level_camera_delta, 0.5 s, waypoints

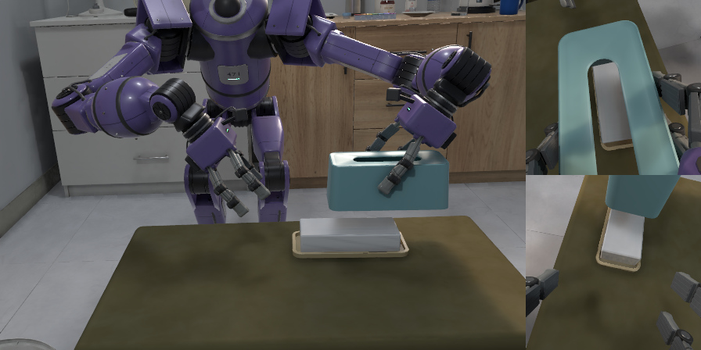R -25 393 995, 63 78 -3, -4 -1 -100, 128. L 218 360 973, -59 81 2, 3 0 100, 99. Camera 512, -1 34 94, 100 4 0

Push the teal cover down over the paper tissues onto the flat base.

R493500501500500499500 L494500499501499500483
